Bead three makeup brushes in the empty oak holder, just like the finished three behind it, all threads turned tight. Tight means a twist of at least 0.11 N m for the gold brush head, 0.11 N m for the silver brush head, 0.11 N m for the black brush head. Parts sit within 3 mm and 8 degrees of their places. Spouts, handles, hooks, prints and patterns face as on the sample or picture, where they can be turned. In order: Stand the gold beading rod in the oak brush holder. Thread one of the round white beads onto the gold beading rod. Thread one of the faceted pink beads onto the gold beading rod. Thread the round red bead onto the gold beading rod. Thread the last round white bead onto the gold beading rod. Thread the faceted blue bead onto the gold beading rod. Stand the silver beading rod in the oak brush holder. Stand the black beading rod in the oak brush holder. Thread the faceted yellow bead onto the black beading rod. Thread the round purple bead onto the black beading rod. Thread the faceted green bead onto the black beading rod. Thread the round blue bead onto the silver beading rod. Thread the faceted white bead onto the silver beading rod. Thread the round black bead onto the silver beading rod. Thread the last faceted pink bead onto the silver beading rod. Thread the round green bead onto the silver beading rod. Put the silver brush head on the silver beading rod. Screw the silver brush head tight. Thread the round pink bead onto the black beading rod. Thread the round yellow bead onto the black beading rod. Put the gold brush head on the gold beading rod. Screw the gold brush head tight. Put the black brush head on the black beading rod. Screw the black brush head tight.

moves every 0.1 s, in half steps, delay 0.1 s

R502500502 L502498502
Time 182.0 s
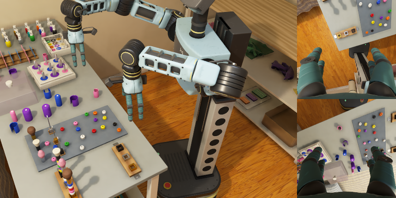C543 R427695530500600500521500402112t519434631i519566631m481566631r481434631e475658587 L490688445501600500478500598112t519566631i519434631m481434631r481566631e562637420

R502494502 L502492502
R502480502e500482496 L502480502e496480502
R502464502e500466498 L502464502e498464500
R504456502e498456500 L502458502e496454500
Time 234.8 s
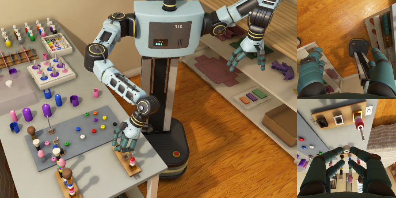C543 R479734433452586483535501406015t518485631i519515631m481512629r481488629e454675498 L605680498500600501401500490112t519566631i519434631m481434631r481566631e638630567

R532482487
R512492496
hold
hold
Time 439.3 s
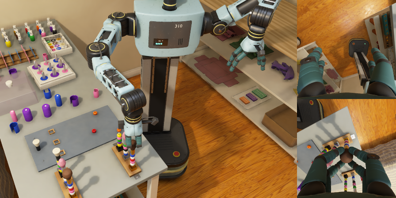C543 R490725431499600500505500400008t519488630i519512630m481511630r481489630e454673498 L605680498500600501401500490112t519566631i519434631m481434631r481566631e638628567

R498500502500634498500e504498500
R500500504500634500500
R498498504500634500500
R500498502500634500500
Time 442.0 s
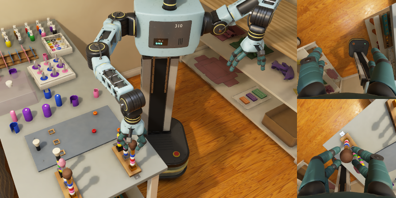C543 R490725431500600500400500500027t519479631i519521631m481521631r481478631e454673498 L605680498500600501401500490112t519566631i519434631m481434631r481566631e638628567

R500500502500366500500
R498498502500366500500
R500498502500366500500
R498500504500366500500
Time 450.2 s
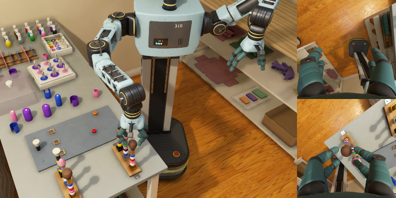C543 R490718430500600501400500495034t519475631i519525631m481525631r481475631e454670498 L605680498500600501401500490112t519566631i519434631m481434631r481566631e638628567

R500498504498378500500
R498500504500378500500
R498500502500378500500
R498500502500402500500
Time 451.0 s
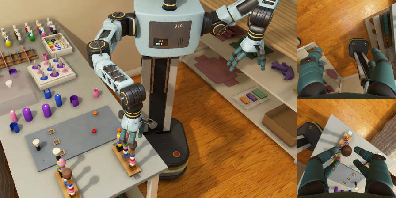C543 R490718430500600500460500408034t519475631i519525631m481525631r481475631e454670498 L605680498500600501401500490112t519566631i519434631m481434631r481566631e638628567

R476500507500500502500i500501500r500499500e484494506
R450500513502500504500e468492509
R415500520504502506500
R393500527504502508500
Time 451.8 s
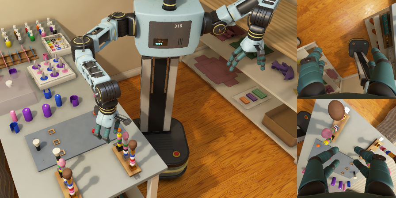C543 R464718436493600504459500409035t519475631i519526631m481525631r481474631e438670504 L604680498500600501401500490112t519566631i519434631m481434631r481566631e638628567

R373500531506502510500e447496535
R373500531506502512500e453494535
R373500531506502512500e459496531
R373500531506502512500e463500531
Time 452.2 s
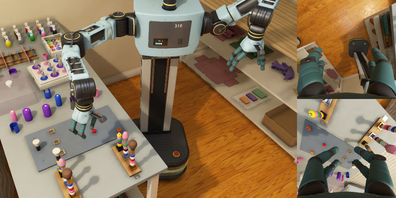C543 R440718442487599507457501410035t519475631i519526631m481525631r481474631e427669511 L604680498500600501401500490112t519566631i519434631m481434631r481566631e638628567

R373502531506502510500e467502529
R373508531506504512500e473500523
R375518529506504512500
R379528527506502514500
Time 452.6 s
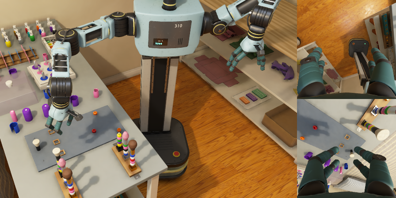C543 R417720447481597511455501411035t519475631i519526631m481525631r481474631e421669517 L604680498500600501401500490112t519566631i519434631m481434631r481566631e638628567

R387546527506502514500
R397564525506502514500
R413584522506504516500
R430600516506504516500
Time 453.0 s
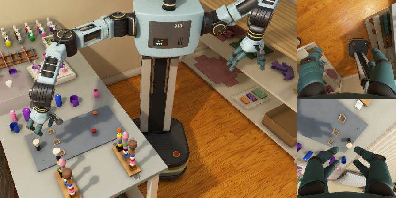C543 R397729451473595515454501411035t519475631i519526631m481525631r481474631e418672520 L604680498500600501401500490112t519566631i519434631m481434631r481566631e638628567

R450612513506502514500
R468618509506502514500
R482608506504502512500
R494590502502502508500
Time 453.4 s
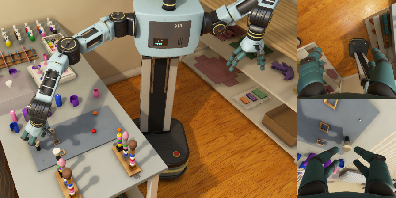C543 R387749454466592520452501412035t519475631i519526631m481525631r481474631e421680517 L604680498500600501401500490112t519566631i519434631m481434631r481566631e638628567

R500558502500500504500
R504528502
R502508502500500502500
hold
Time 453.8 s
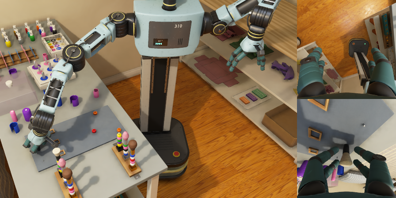C543 R386758454463591521451501413035t519475631i519526631m481525631r481474631e426686513 L604680498500600501401500490112t519566631i519434631m481434631r481566631e638628567

hold
hold
hold
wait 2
R504496504
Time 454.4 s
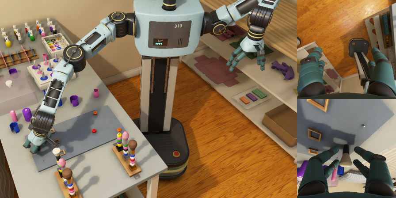C543 R386759454463590521451501413035t519475631i519526631m481525631r481474631e426687513 L604680498500600501401500490112t519566631i519434631m481434631r481566631e638628567

hold
R504496502
R504498502
hold
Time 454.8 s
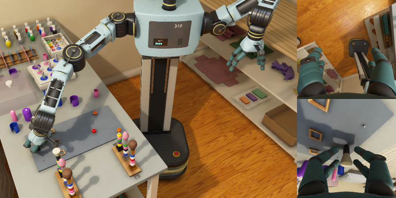C543 R387758454463590521451501413035t519475631i519526631m481525631r481474631e426686513 L604680498500600501401500490112t519566631i519434631m481434631r481566631e638628567

hold
hold
R494500506t500505500i500495500m500495500r500505500
R486502510
R482504514i500495500r500505500
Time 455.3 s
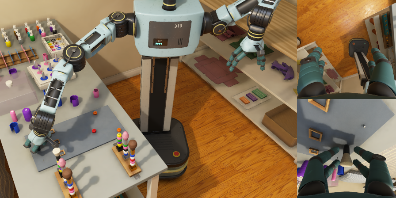C543 R386759454463590521451501413030t519477631i519524631m481523631r481476631e426686513 L604680498500600501401500490112t519566631i519434631m481434631r481566631e638628567

R484504514t500504499i500494499m500494499r500506499
R490504510t500505500i500495500m500495500r500505500
R496502506t500505500i500495500m500495500r500505500
Rt500504500i500496500m500496500r500504500
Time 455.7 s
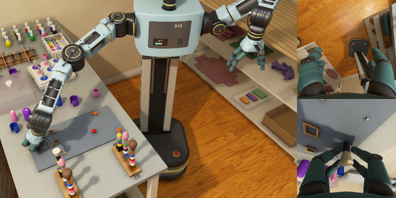C543 R384760455463590521451501413019t519483631i519518631m481517631r481482631e425687514 L604680498500600501401500490112t519566631i519434631m481434631r481566631e638628567

Rt500504500i500496500m500496500r500505500
Rt500503499i500495499m500496499r500504499
Rt500505498i500491497m500492497r500508497
Rt500507497i500489495m500491496r500508496
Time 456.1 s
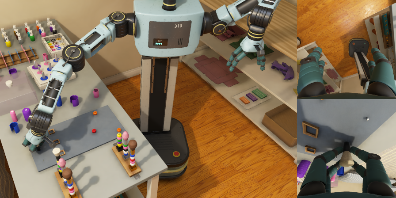C543 R384760455463590521451501413014t519485631i519516631m481513630r481487630e425687514 L604680498500600501401500490112t519566631i519434631m481434631r481566631e638628567

R502496502t500508497i500487495m500491497r500508497
R502478504m500495498
R510458504e482468512
R542448505e471462519
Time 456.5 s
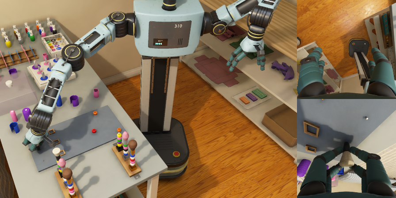C543 R384758455463590521451501413013t519486631i519515631m481506628r481493628e425687514 L604680498500600501401500490112t519566631i519434631m481434631r481566631e638628567

R576448506e473464519
R604454505 Le502504494
R616458505500500500500
R622464505
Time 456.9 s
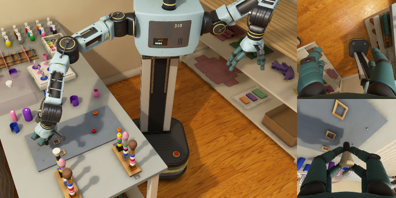C543 R397749456463590521452500413013t519486631i519515631m481506628r481493628e419680518 L604680498500600501400500490112t519566631i519434631m481434631r481566631e638628567

R622464505
R622464505e514486484
R622462505e523484475
R622462505
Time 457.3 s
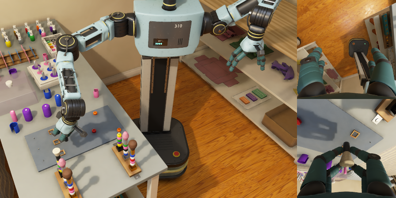C543 R419743456462590520452500412013t519486631i519515631m481506628r481493628e419678518 L604680498500600501401500490112t519566631i519434631m481434631r481566631e638629567

R624462503
R624464503
R622464503
R622464505
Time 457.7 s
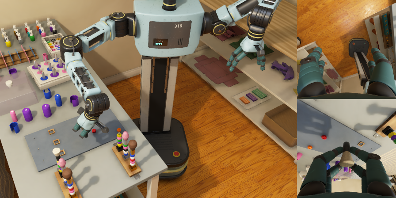C543 R440737457462590521452500413013t519486631i519515631m481506628r481493628e424676513 L604680498500600501401500490112t519566631i519434631m481434631r481566631e638629567

R620464505e555486459
R616466505e561470460 Le500498500
R608468505e565458464
R586474504e557464472
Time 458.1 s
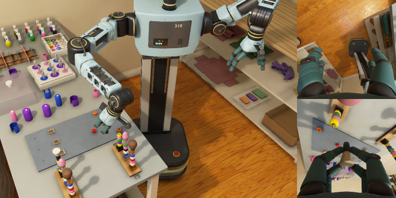C543 R462730457462590521452500412013t519486631i519515631m481506628r481493628e434673506 L604680498500600501401500490112t519566631i519434631m481434631r481566631e638629567

R560480504
R532488503
R514494502
hold
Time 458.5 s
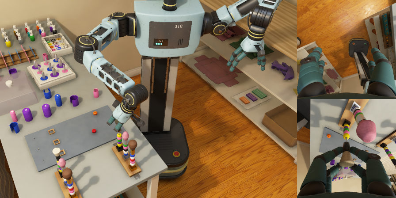C543 R472727457462590521452500413013t519486631i519515631m481506628r481493628e441668502 L605680498500600501400500490112t519566631i519434631m481434631r481566631e638629567

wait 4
R498500502
R496500502
hold
hold
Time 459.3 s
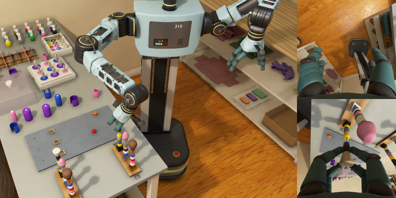C543 R472727457463590521451500413013t519486631i519515631m481506628r481493628e442668502 L604680498500600501401500490112t519566631i519434631m481434631r481566631e638629567

hold
R498510502
R498520502498500498500
R498526502
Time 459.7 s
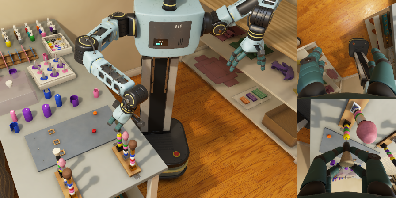C543 R472728457463590521451500413013t519486631i519515631m481506628r481493628e442669502 L605680498500600501401500490112t519566631i519434631m481434631r481566631e638629567

R498524502t500506498i500491497m500498499r500502499
R500516502t500502500i500497499m500499500r500501500
R500508502t500499500i500501500m500501500r500499500
Rt500497500i500503500m500503500r500497500
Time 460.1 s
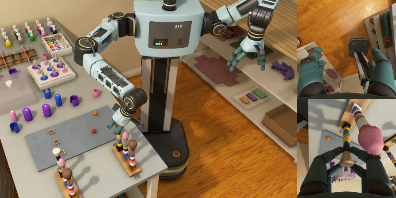C543 R472732457463591521451500413014t519485631i519515631m481507628r481493628e441671502 L604680498500600501401500490112t519566631i519434631m481434631r481566631e638629567

Rt500495500i500505500m500505500r500495500
Rt500492500i500507500m500511502r500489502
Rt500495500i500505500m500511502r500489502
Rm500510502r500491502
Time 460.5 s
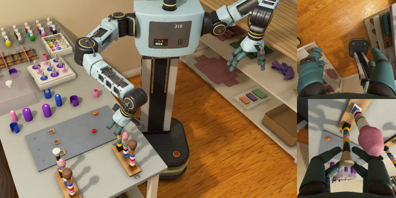C543 R472733457463591520451500413026t519479631i519521631m481514629r481485629e441671502 L604680498500600501401500490112t519566631i519434631m481434631r481566631e638629567

R500498502498500498500t500497500i500504500m500509501r500491501
R502490500492500486500
R504482498485500474500
R506476498479500463500m500502500
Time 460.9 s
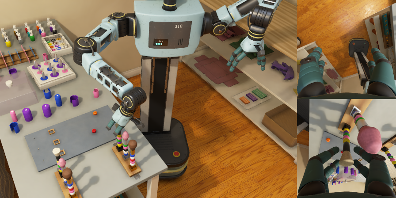C543 R473732457468593518451500413034t519475631i519525631m481524631r481476631e440671503 L605680498500600501401500490112t519566631i519434631m481434631r481566631e638629567

R506474498477500459500
R508476498479500459500
R508478498481500461500
R506486498487500474500
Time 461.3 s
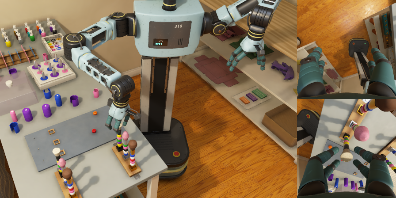C543 R475728456491599505452500413035t519475631i519526631m481525631r481475631e429670509 L604680498500600501401500490112t519566631i519434631m481434631r481566631e638629567

R502492500
hold
hold
hold
R500498502500458500500t500505500i500495500m500496500r500504500e504494496
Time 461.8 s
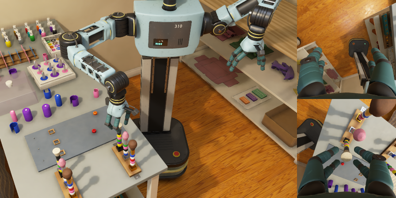C543 R475726455500600500451500413035t519475631i519526631m481525631r481475631e425671513 L604680498500600501401500490112t519566631i519434631m481434631r481566631e638629567

R500498502500414500500
R500498502500384500500t500505500i500495500m500496500r500504500
R500500502500378500500t500501500m500499500r500501500
R500500502500376500500t500505499i500493498m500493499r500507499
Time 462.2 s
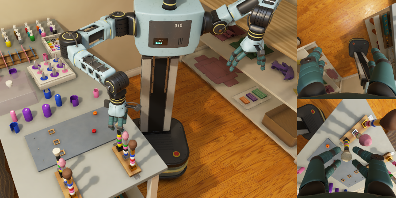C543 R475726455500600500491500400026t519480631i519521631m481522631r481478631e425670513 L604680498500600501401500490112t519566631i519434631m481434631r481566631e638628567

R500500502500376500500t500502500i500497499m500498500r500502500e502496500
R500498502500376500500t500505499i500493498m500494499r500506499
R500498502500376500500t500498501i500502501m500501501r500499501
R500498504500376500500
